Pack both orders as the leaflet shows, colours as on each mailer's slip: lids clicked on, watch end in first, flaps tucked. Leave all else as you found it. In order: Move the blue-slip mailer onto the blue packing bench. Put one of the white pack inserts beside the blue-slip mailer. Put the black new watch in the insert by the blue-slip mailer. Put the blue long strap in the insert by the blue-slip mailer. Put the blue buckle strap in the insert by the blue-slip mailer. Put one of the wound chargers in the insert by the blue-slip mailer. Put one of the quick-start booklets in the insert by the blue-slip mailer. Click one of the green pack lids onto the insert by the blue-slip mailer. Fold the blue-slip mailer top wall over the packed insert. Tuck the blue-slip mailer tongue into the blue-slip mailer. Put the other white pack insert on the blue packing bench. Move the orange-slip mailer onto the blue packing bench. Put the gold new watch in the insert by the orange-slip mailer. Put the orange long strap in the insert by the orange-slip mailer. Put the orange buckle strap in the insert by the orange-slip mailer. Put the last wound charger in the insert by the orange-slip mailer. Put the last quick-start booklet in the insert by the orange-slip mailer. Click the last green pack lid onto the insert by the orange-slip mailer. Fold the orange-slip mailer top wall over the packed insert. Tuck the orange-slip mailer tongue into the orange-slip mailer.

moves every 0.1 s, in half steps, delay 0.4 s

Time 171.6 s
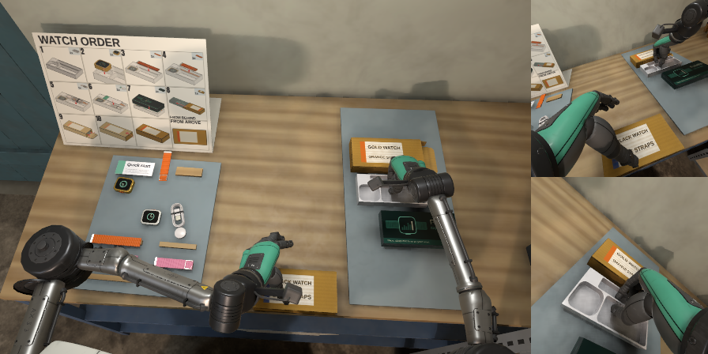C562 R571718358498600500507500600003t515534624i516559625m506544574r490540566l478539560e576669250 L499699301540591498497500400096t515513623i521395624m504394626r488393622l472395602e397669299

L402500538497480517500e438490480
L403498537497480517500e439490479
Ri499502501 L402500538497480514500e439490474
L402500538497480514500e442490472
L404500539496480516500e447490472
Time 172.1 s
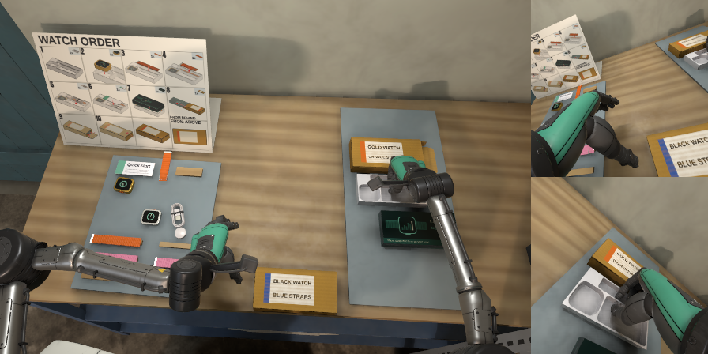C562 R571718358498600500507500600003t515534624i516560625m506544574r490540566l478539560e576669250 L472699312528596504514500401096t515513623i521395624m504394626r488393622l472395602e379666296

L404500539494482515500e451492469
L404500539494482515500e453494469
Ri499502500 L404500539495480513500e458492469
L402500538495480513500
L408500535495482513500
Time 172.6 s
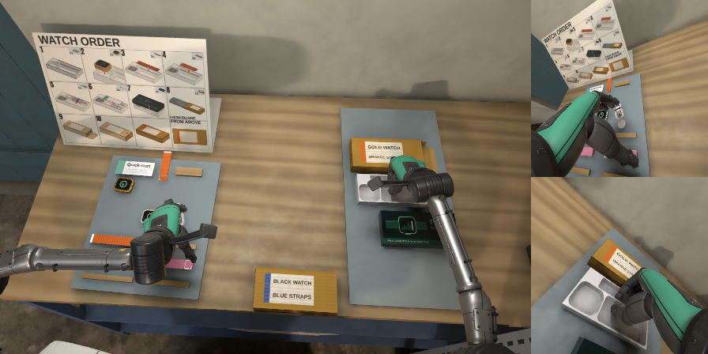C562 R571718358498600500507500600003t515534624i516560626m506544574r490540566l478539560e576669250 L445699322514599505533500405096t515513623i521395624m504394626r488393622l472395602e363664289

Ri499503501 L443498523495488509500
L482500508498496503500
hold
L503500499
hold
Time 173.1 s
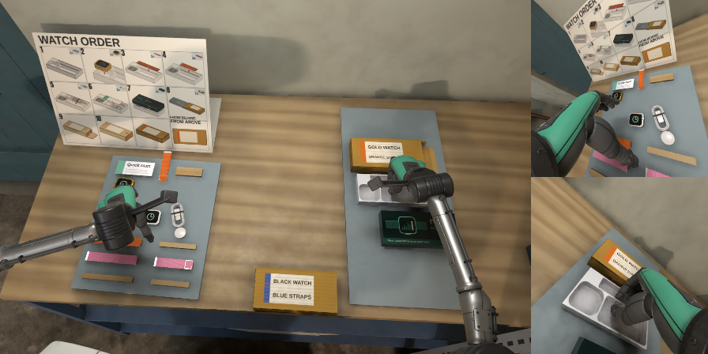C562 R571718358498600500507500600003t515534624i516560625m506544574r490540566l478539560e576669250 L419700332502600500548499413096t515513623i521395624m504394626r488393622l472395602e351662281

hold
L503500502
hold
Ri500502500
hold
hold
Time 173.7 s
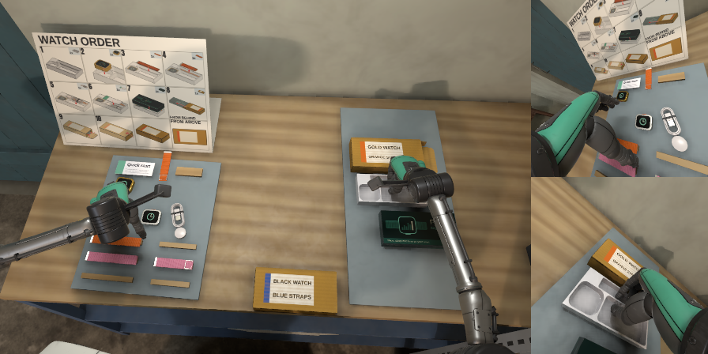C562 R571718358498600500506500600004t515534624i515560626m506544574r490540566l478539560e576669250 L416700333500600499550499413096t515513623i521395624m504394626r488393622l472395602e350662280

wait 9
Rt500502500i500498500
Rt500505500i500496500
Ri500495500
Rt500504500i501494500
Rt500504500i501494500
Rt500504500i501494499
hold
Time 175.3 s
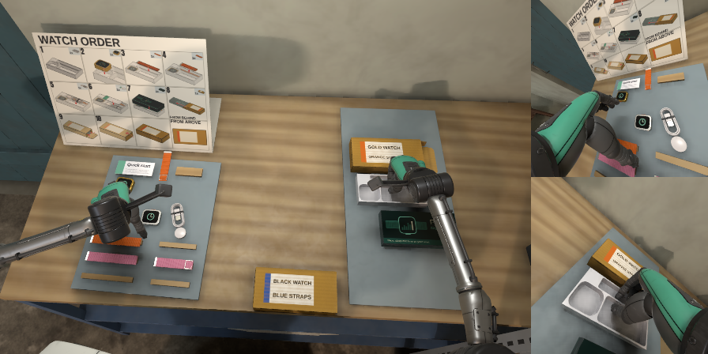C562 R571718358498600500507500600000t515537624i516559626m506544574r490540566l478539560e576669250 L417700334500600499550499413096t515513623i521395624m504394626r488393622l472395602e351662280

Rt501510496i502488495m500500498r500500498l501500498
Rt502518492i503481491m500500497r500500497
Rt502520491i504479490m500500497r500500497l501500497
R500498500t502521491i502479491m500500497r500500497l501500497
R500488500t500521491m500500497r500500497
R498472499t502520491m500500497r500500497l501500498
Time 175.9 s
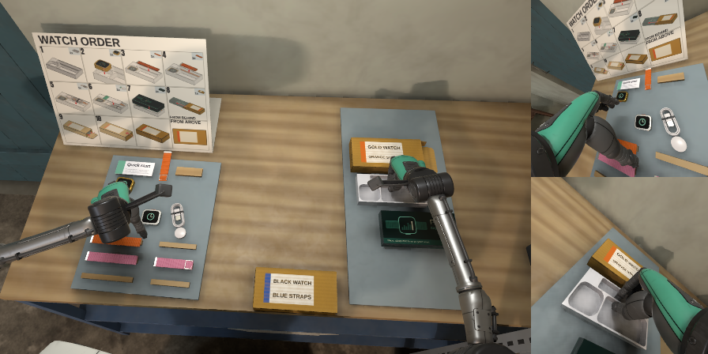C562 R571718358498600500507500600000t515540625i516554626m506544574r490540566l478539560e576669250 L417700334500600499550499413096t515513623i521395624m504394626r488393622l472395602e351662280

R489452496t504520491m500500497r500500497l500500498
R471440490
R440456480m500500497r500501497l500500498
R416480470
R404496466500500500500m500500497l500501498
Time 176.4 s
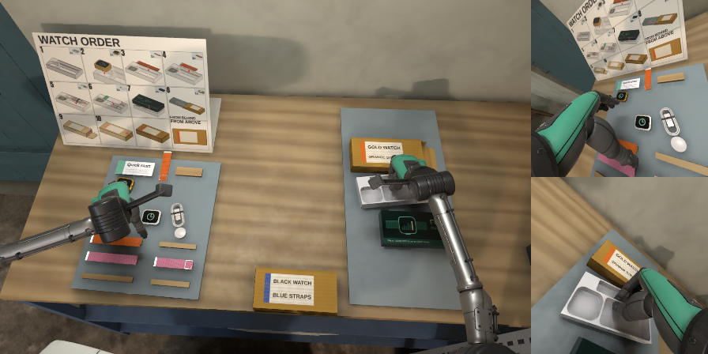C562 R571715358498600500507500600000t514541624i516553626m506544569r490540561l480539555e576668250 L417700334500600499550499413096t515513623i521395624m504394626r488393622l472395602e351662280

R400498466
R400498466m500501498r499501499l500501499e500492504
R400498466500502500500e496494511
R400498466
R398498465r500502499l500501499 L500498500
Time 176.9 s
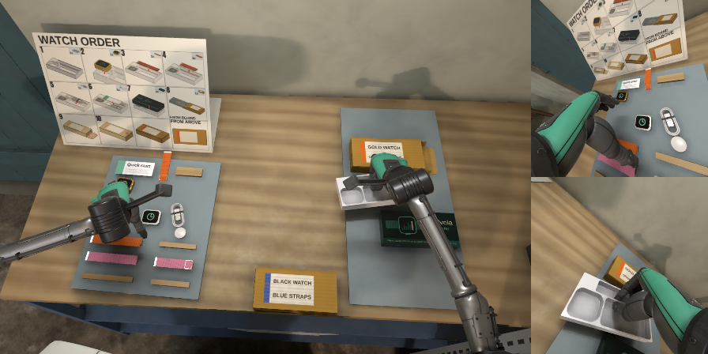C562 R554707352499600500506500600000t514541624i516552626m506544565r491541558l479539553e578667247 L417700334500600499550499413096t515513623i521395624m504394626r488393622l472395602e351662280

R398500465
R400500466
R400500466
R400498466502500501500e469504547
R400500466e464502551
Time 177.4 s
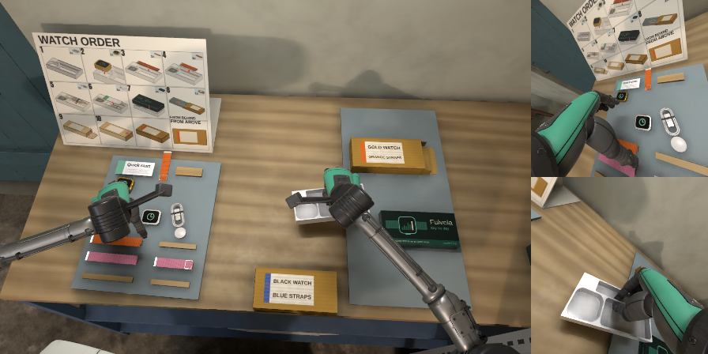C562 R526707343499600500507500600000t514541624i516552626m506545563r490542556l478541551e576667250 L417700334500600499550499413096t515513623i521395624m504394626r488393622l472395602e351662281

R406504467e459506551
R425522473e464514542
R445536483
R471550490
R491550495t506521492i504480491l500501500
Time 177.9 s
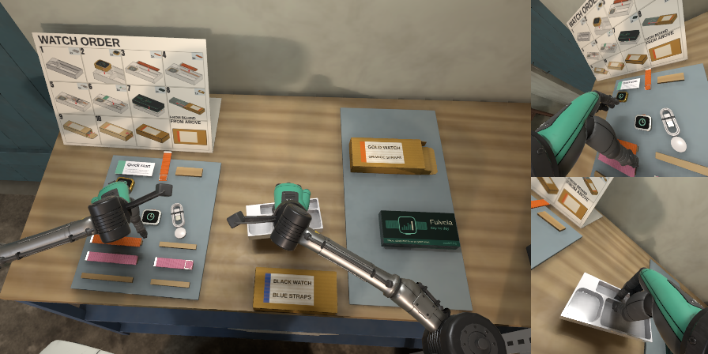C562 R499707334499600501507499600000t514541624i516552626m506545563r490543556l478541551e569668262 L417699334500600499550499413096t515513623i521395624m504394626r488393622l472395602e351662281

R501538498
R503520499
R500510500
R498510499
hold
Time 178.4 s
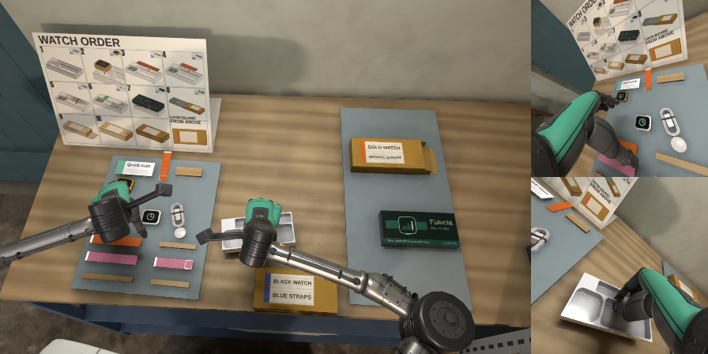C562 R487717330499600500507500600000t514541624i516552626m506545563r490543556l478541551e563674269 L417700334500600499550499413096t515513623i521395624m504394626r488393622l472395602e351662281

hold
hold
hold
hold
hold
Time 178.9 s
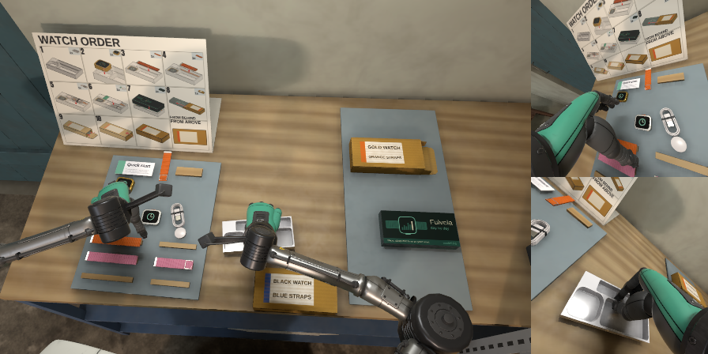C562 R487721330498600500507500600000t515541624i516552626m506545563r490543556l478542551e563675268 L417700334500600499550499413096t515513623i521395624m504394626r488393622l472395602e351662281

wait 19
Rt506521490i504481491
hold
hold
hold
hold
hold
hold
hold
hold
hold
hold
hold
Rt504514495i502488495
Rt501503499i501497499
Rt500499500i500501500
Rt500499500i500501500
Rt500498500i499502500
Rt500498500i499503500
Rt501494500i499507500m500500502r500499502l500499501
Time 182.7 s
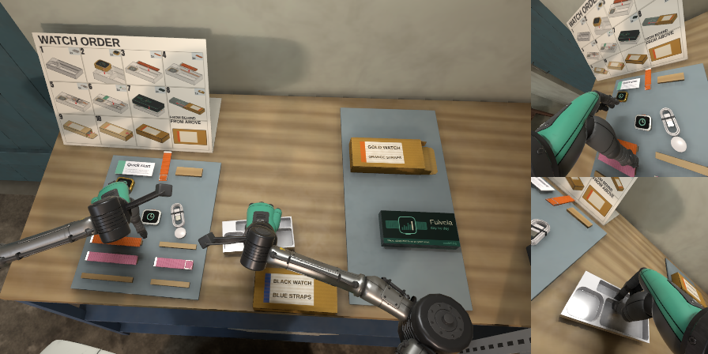C562 R487721330498600500507500600000t515540624i516553625m506545563r490543556l478542551e563675268 L417700334500600499550499413096t515513623i521395624m504394626r488393622l472395602e351662281

Rt501493500i499508500m500497504r500497504l501497503
Rt501493500i499508500m500500505r500499505l501498506
Rt500495500m500500504r500499503l501498505
R500496500i500504500m500500508r500499506l500499506
R502488501t500504499i500497499l500500503
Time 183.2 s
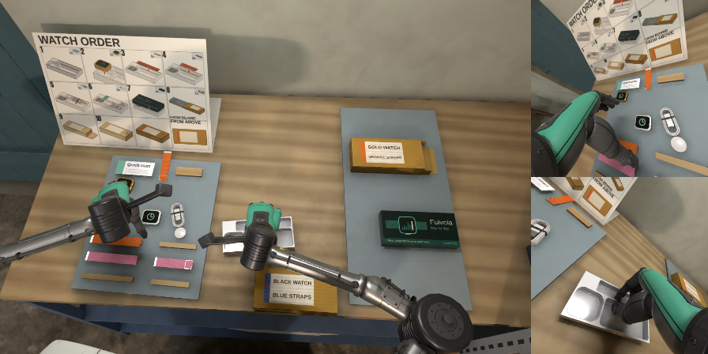C562 R487721330498600500507500600001t515535624i516558625m506545564r490542557l478541551e563675268 L417700334500600499550499413096t515513623i521395624m504394626r488393622l472395602e351662281

R500472500t501513497i502488497m500500502r500500502l500501500
R500452500t500499501i500501501m500500499l501500499
R500446500t499497501i499503501m500500501r500500501l501500501e500474504
R500466500t500503499i500497499m500500501r500500501l501500501
Rt500499500i499500500m500500501r500500502l500500501
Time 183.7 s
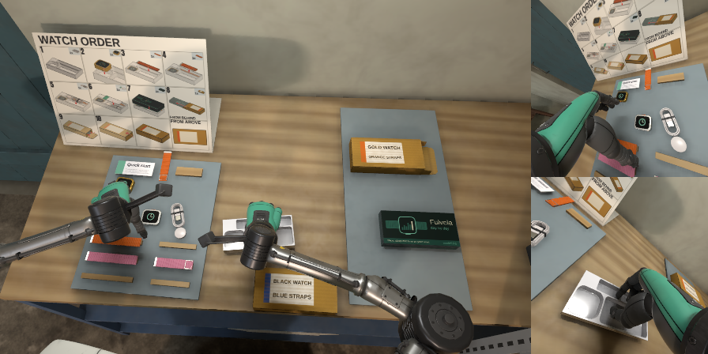C562 R487719330499600500507500600006t515532623i516562625m507543574r490540565l478539559e563675268 L417700334500600499550499413096t515513623i521395624m504394626r488393622l472395602e351662281

Rt501506499i501494499m500500499r500500499l500500499
Rt501510497i502490497m500500497r500500497l500500497
Rt500497501i500502501m500500501r500500501l500500501
Rt499494502r500500502
Rl500500502
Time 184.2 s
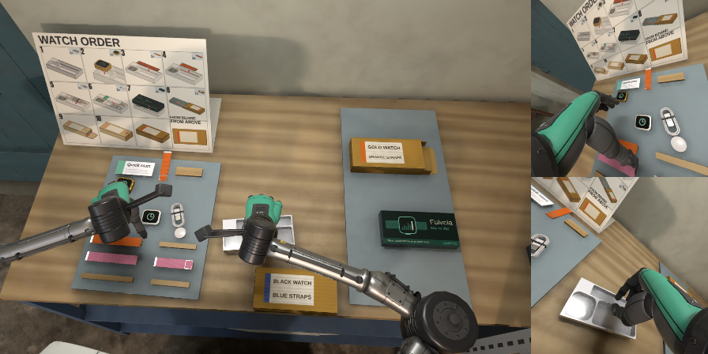C562 R487711330498600500507500600001t515535623i516559624m507543574r490540566l479539559e563671269 L417700334500600499550499413096t515513623i521395624m504394626r488393622l472395602e351662280

Ri499504501
Rt500492502i499510502m499501504r500500502
Rt499478503i499521503m498505524r500498516l501497507
Rt500468501i502529501m497529545r498517544l500503531
Rt501467498i504533497m499551543r496548552l496531547
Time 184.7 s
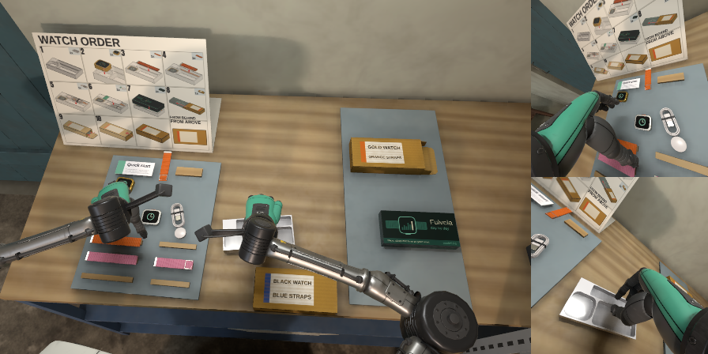C562 R487711330498600500507500600003t515533624i516560626m507543574r490540566l479539560e563671269 L417700334500600499550499413096t515513623i521395624m504394626r488393622l472395602e351662281

Rt501474496i503520498m500551525r497562535l493562534
Ri502513497m499534506r499549511l493559511
Ri502506498m500517499l497534495
Rr501510498l499512495
Rl500505498
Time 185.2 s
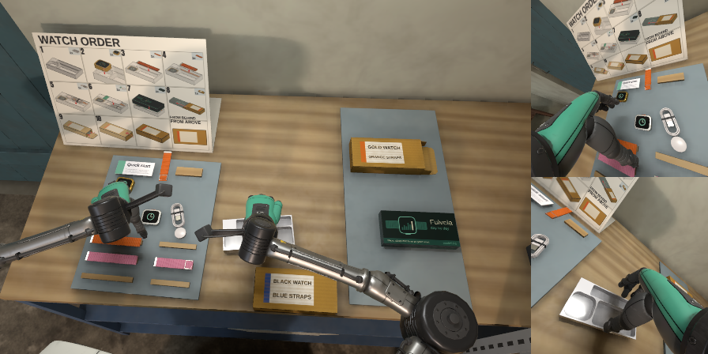C562 R487711330498600500507500600076t515498626i518597627m504581624r487569619l478554603e563671269 L417700334500600499550499413096t515513623i521395624m504394626r488393622l472395602e351662281

hold
hold
hold
R510468506t500502501i500501500m500498501r500498500l499500500
R526440515
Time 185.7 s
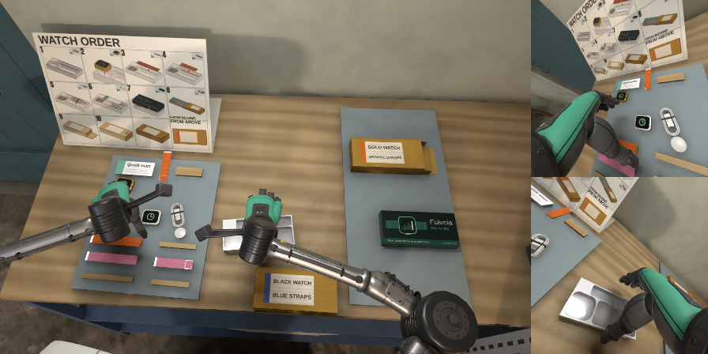C562 R487711330498600500507500600096t515488623i521603625m504606625r488607621l472604602e563671269 L417700334500600499550499413096t515513623i521395624m504394626r488393622l472395602e351662280

R551450532m500499500l500501500
R575476546i500501500
R587492552498500499500
R590498556
R588500555e518492476
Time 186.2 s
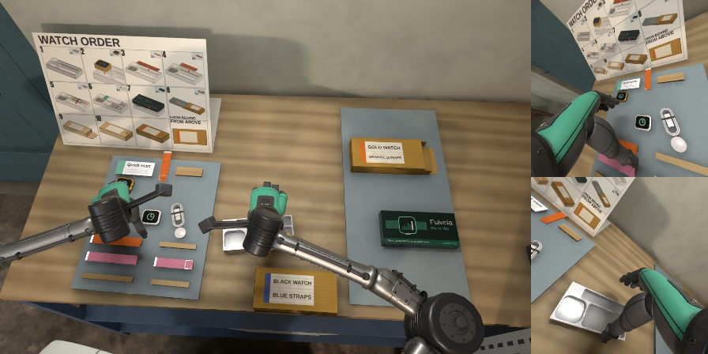C562 R491703332498600501507499600096t515489623i521603625m504604626r488605621l472601604e564669268 L417700334500600499550499413096t515513623i521395624m504394626r488393622l472395602e351662281

R589500553e516492479
R589500553501500498500e510496487
R588500555e504498493
R590498556
R589500553500500500500
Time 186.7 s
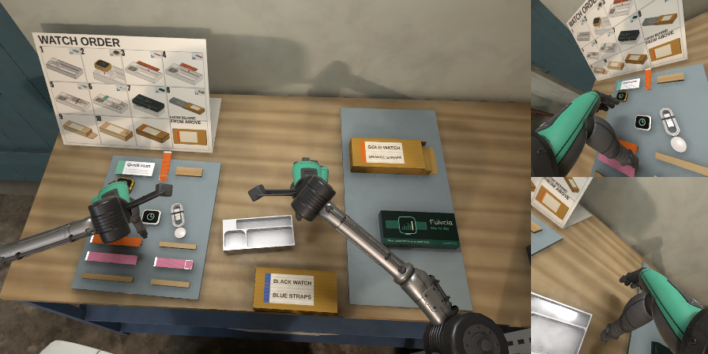C562 R514701346499600500507501600096t515490624i521603625m504605625r488605621l472603603e570667261 L417700334500600499550499413096t515513623i521395624m504394626r488393622l472395602e351662280

R589502553
R588500555501500498500
R587500554
R587498554501498498500
R587498554
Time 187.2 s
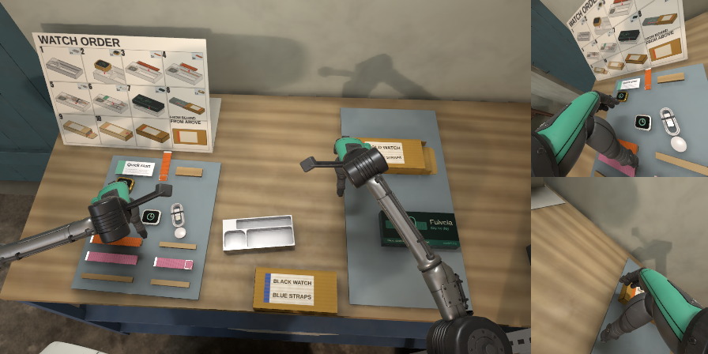C562 R539701361499600499507501600096t515490624i521603625m504605625r488605621l472603603e571666260 L417700334500600499550499413096t515513623i521395624m504394626r488393622l472395602e351662280

R583500552501500498500
R566514542
R547524531
R525516517
R509504505501500498500
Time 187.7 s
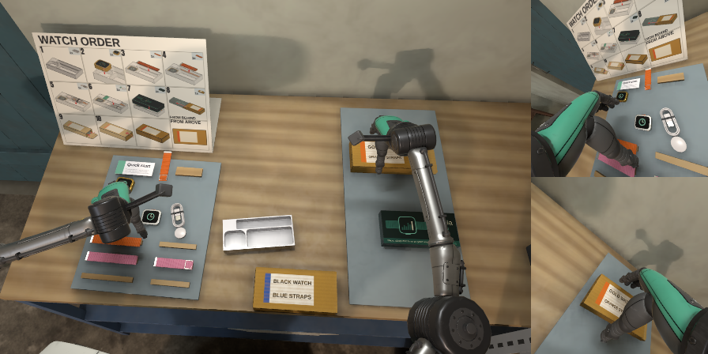C562 R563702376499600499506501600096t515490624i521603625m504605625r488605621l472603603e565666268 L417700334500600499550499413096t515513623i521395624m504394626r488393622l472395602e351662280

hold
R497498501
hold
hold
hold
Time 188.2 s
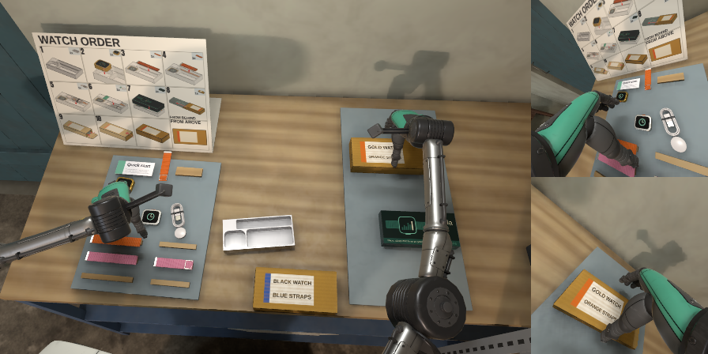C562 R572705381500600500506500600096t515490624i521603625m504605625r488605621l472603603e557665275 L417700334500600499550499413096t515513623i521395624m504394626r488393622l472395602e351662280

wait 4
R500502500
R498522496
R494540494501502503500
R498542496
R501530498
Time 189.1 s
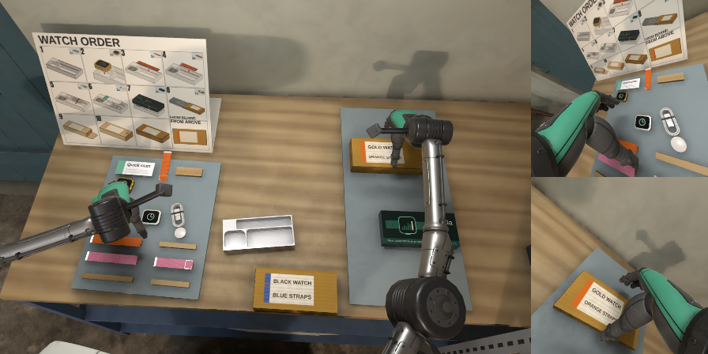C562 R572705381500600500506500600096t515490624i521603625m504605625r488605621l472603603e557665275 L417700334500600499550499413096t515513623i521395624m504394626r488393622l472395602e351662280

R498526499e505506496
R498522499e504504498
R501514498
hold
hold
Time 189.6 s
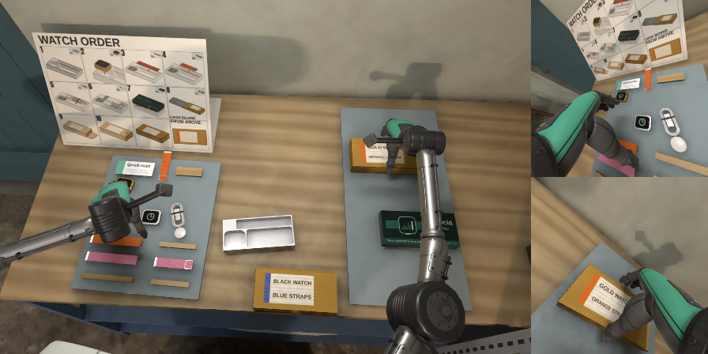C562 R571714381499600500507500600096t515490624i521603625m504605625r488605621l472603603e558669274 L417700334500600499550499413096t515513623i521395624m504394626r488393622l472395602e351662280

hold
hold
hold
hold
hold
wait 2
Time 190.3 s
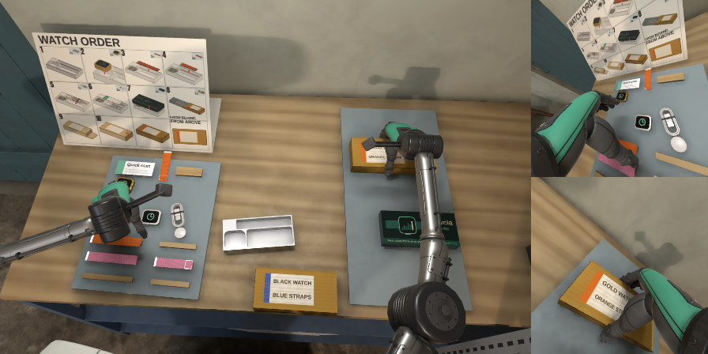C562 R571717380499600500507500600096t515490624i521603625m504605625r488605621l472603603e558670274 L417700334500600499550499413096t515513623i521395624m504394626r488393622l472395602e351662281

hold
Rt500502501i500501500m500499500r500499500l500501499
Rt500507501i500496500m500495500r500494500l500498501
hold
Rt499500500i500496500m500494500r500494500
Rt500499500i500501500m500495500r500494500
Rt500502501i500498500m500499500r500499500l500497502
Rt500509502i500495501r500499500l500494503
Rt499514503i500493501m500500501r500499501
Ri500494501m500497500
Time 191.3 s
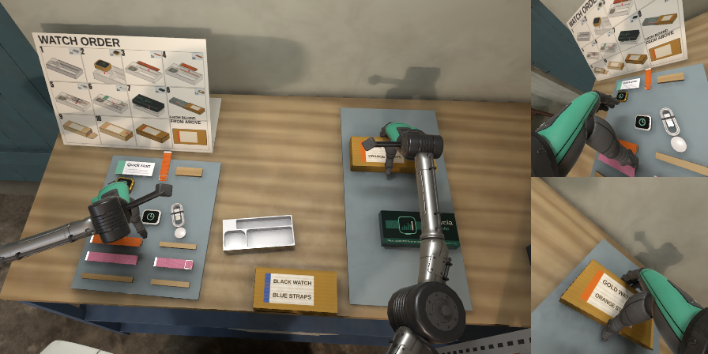C562 R571717380499600500507500600094t515491624i521600625m504599625r488599621l472601604e558670274 L417700334500600499550499413096t515513623i521395624m504394626r488393622l472395602e351662281

R500492500i500492501m500496500r500497501l500498501
R500478500r500498500
R490458497
R474442492t501510501
R449450485
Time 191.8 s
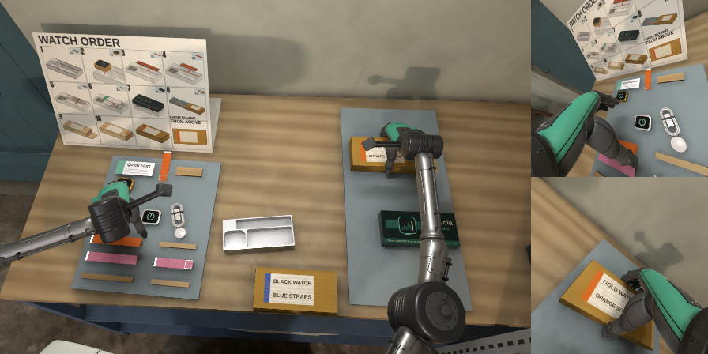C562 R571717380499600500507500600088t515496625i521598625m504599625r488599622l472595607e558670274 L417700334500600499550499413096t515513623i521395624m504394626r488393622l472395602e351662281

R420474475
R402494469500500500500t500509502r500497500
R396498468e517500482
R394500467e509496492
R394500467500500500500e501498498
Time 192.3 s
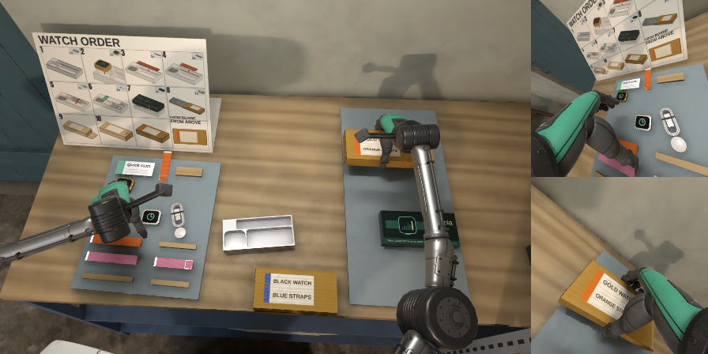C562 R563706378499600500507500600087t515496625i521597625m504598625r488598621l472594607e561667271 L417700334500600499550499413096t515513623i521395624m504394626r488393622l472395602e351662281

R393500469
R395498470
R396500468499500502500
R396498468
R395500470500500500500e473500526
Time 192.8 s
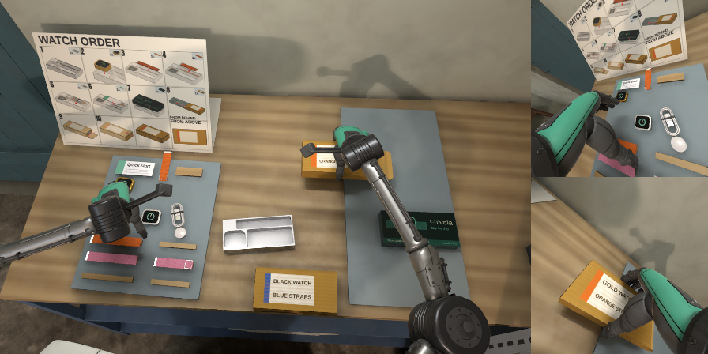C562 R535705370500600501507499600088t515495625i521597625m504598625r488597621l472594607e565667267 L417699334500600499550499413096t515513623i521395624m504394626r488393622l472395602e351662281

R398502469e470496529
R412512473
R431528479
R457546487
R482554495
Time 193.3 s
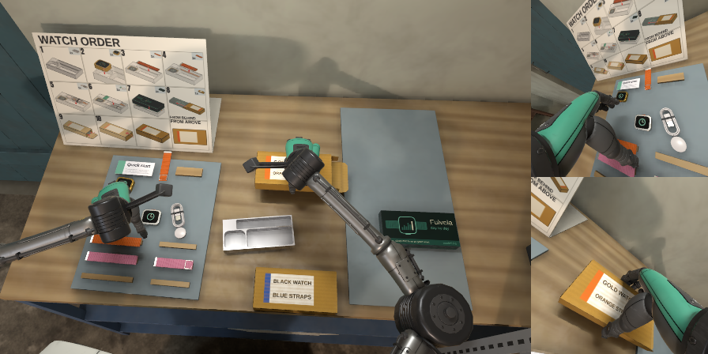C562 R506706362499600501507499600088t515495625i521597625m504598625r488597621l472594607e560668272 L417700334500600499550499413096t515513623i521395624m504394626r488393622l472395602e351662280

R497546498
R501526498
R500514500
R500510500
hold
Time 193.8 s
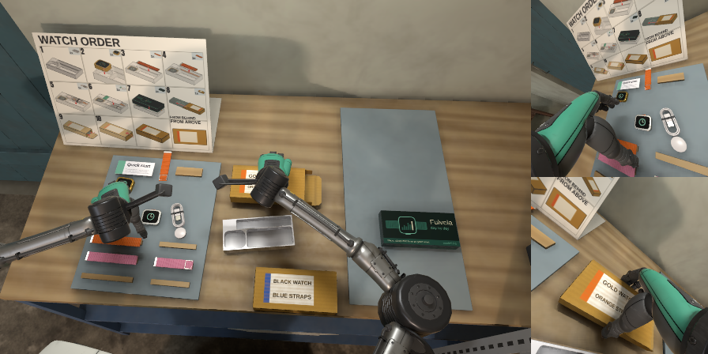C562 R493716358499600500507500600088t515495625i521597625m504598625r488597621l472594607e555672276 L417700334500600499550499413096t515513623i521395624m504394626r488393622l472395602e351662281

Rt499509501r500497501
R501500498
hold
hold
R500500500t499509502r500499500
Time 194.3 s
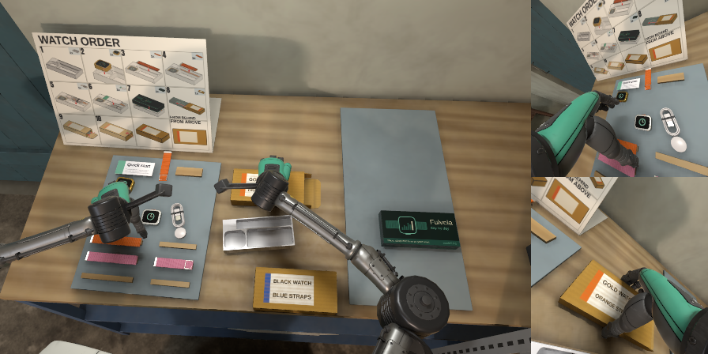C562 R493719358499600500507500600088t515495625i521597625m504598625r488597621l472594607e555674276 L417700334500600499550499413096t515513623i521395624m504394626r488393622l472395602e351662280

hold
hold
hold
hold
hold
hold
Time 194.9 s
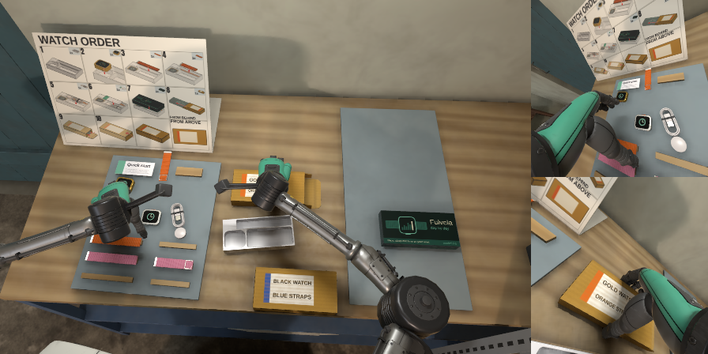C562 R493719358499600500507500600088t515494625i521597625m504597625r488597622l472594607e555674276 L417700334500600499550499413096t515513623i521395624m504394626r488393622l472395602e351662280

hold
hold
hold
hold
hold
Rt501509502
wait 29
Li499499500m500510500r500503500
Li497499499m500533492r500528499l501513505
Li495500499m501553471r501556481l504543504
Lm502548457r502557456l507562480
Lm500525462r502535451l506548455
Li497499500m500508481r501511468l502520459
Lm501502491l500501478
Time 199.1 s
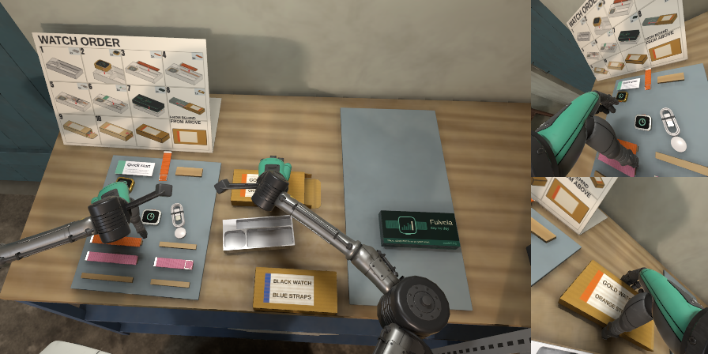C562 R493719358499600500507500600089t515494625i521597625m504597625r488597622l472594607e555674276 L417700334500600499550499413091t515513623i519395624m505418622r488412622l473404606e351662280

Lm501501495l500499493
Lr501500498l501500496
Rt500506501i499496501m500499500r501499500 Lt500490502i500504502r501499496
Rt500501500i500499500r500499500 Lt500485502i500509502
Rt500499500i500501500m500501500r500501500l500501500 Lt500484501i500511501
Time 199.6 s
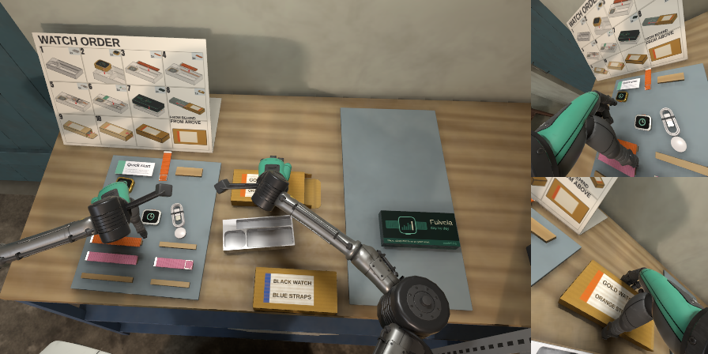C562 R493719358499600500507500600089t515494625i521597625m504597625r488597622l472594607e555674276 L417700334500600499550499413073t515513623i515394624m506456577r490461570l478461563e351662280

Rt500498500i500501500m500502500r500502500l500502499 Lt500488500i500513500
Rt500499500i500502500m500503500r500503500 Lt500490500i500511500
Rt500499500i500503500m500503500r500503500l500503499 Li500510500
Rt500498499i500507499m500507500r500506500l500507497 Lt500490500m500500499
Rt500497499r500506500l500507496 Lt500500499i500501500
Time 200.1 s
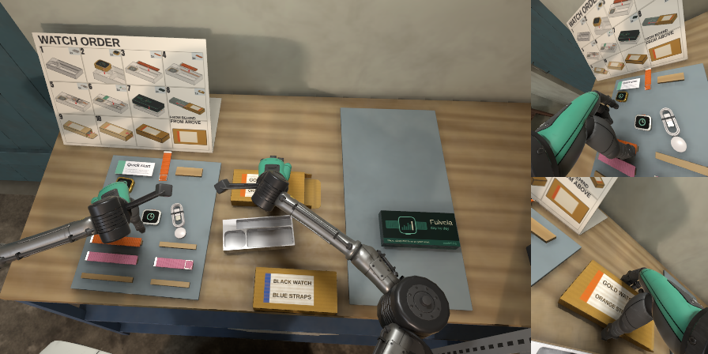C562 R493719358499600500507500600092t515491624i521598625m504598625r488598622l472594607e555674276 L417700334500600499550499413051t515497625i515406625m507456575r491460566l479461560e351662280

Rr500505500l500507496 Lt500499500i500503500
Lt500503500i500501500
Rl499505497
hold
hold
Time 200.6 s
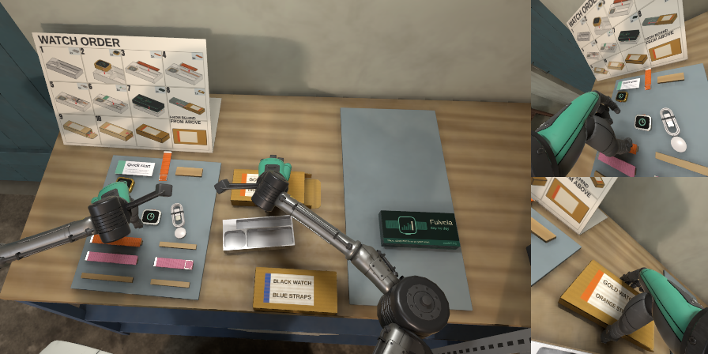C562 R493720358499600500507500600096t515488623i521606624m504606625r488605622l473599605e555674276 L417700334500600499550499413036t515487624i515417625m507456574r491460566l479461560e351662280

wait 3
R500496500 L497500505500496500500
R500484500 L485500522500482500500
R500468500 L476500537500468500500
R500446500e502474504 L475498543500464500500e521492519
R503428499e505466503 L474498545502464501500e521482519
R513422494500500504500e512470495 L472498544502464501500e522476517
R527430485500498512500e531478478 L473500542500464500500e525476517
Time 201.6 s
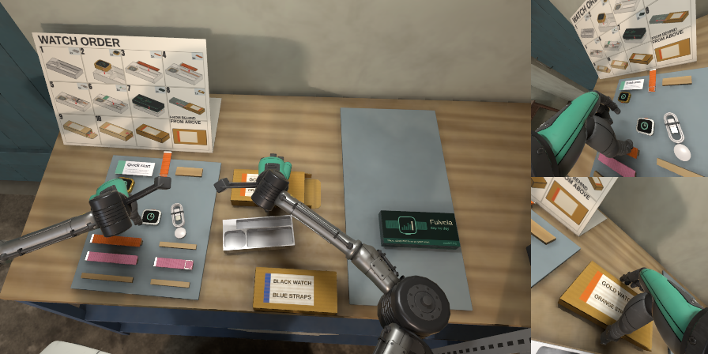C562 R493717358499600500507500600096t515488623i521606624m504606625r488607622l473601604e555674276 L415700337500600499558499418037t515489624i515418625m507456574r491460566l479461560e352662281

R557452473500494523500 L473498542500464500500e527476518
R580478461499490530500 L473498542501464503500e532478521
R592494456499490534500 L474498545501464503500e533476519
R593502454498488536500 L474506545502464501500e534476517
R593504454497488537500 L472514544503464499500e536484518
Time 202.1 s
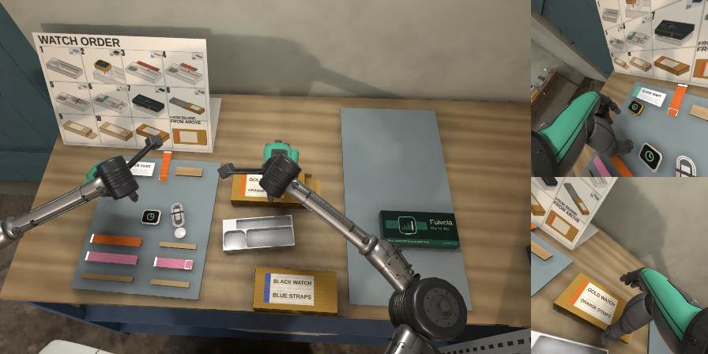C562 R497699356493600501506500600096t515488623i521606624m504606625r488607622l473601604e558667274 L408700349501600499582499442037t515489624i515418625m507456574r491460566l479461560e358658286

R590504455495490536500 L476526537500468500500
R590506455495490536500 L485546522500482500500
R592506456495490536500 L495552509502494501500
R592504456495490536500 L499532502
R580502461495490532500
